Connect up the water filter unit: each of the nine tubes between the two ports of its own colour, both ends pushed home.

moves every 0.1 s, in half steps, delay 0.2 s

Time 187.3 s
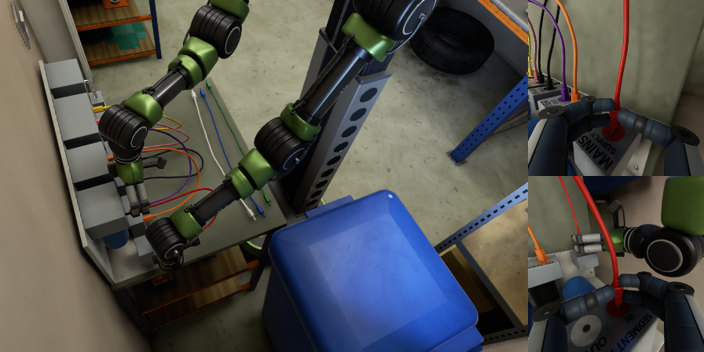C557 R456714345518578441538439431004t500491626i512511631m488513631e494653442 L467763344473580554534560428004t500510627i512490630m488487632e538675377

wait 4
R493496501 L493494498
R487494500 L489494496
R483494498 L485492494
R479494496 L481492492
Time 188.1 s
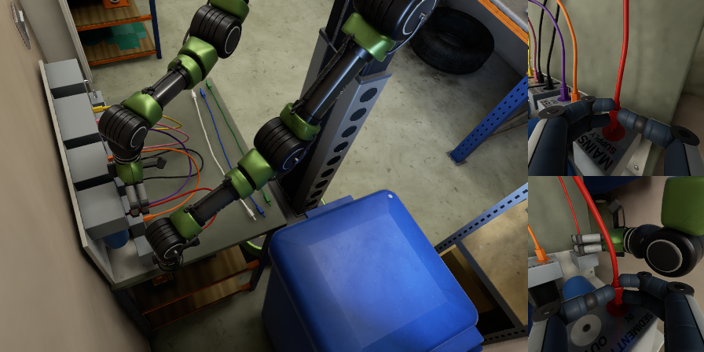C557 R456714345519578441538439431004t500491626i512511631m488513631e494652442 L467763344474580554534560428004t500510627i512490630m488487632e537674376

R479494496 L481492492
R478492497 L478490492
R475492494 L477490490
R472492494 L474490490
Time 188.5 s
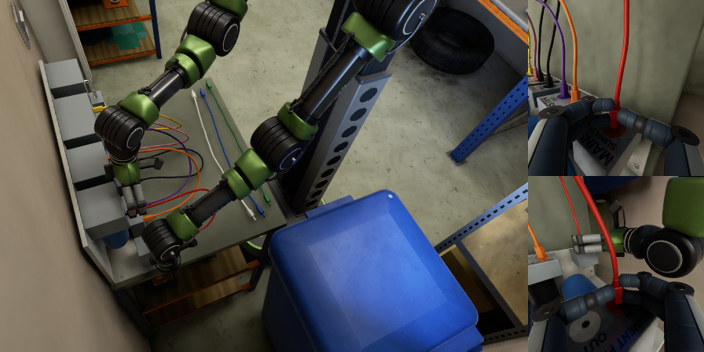C557 R455714344519578441538439431004t500491626i512511631m488513631e492649440 L465763343474580555534560428004t500510627i512490630m488488632e535672375

R472492494 L476490489
hold
hold
hold
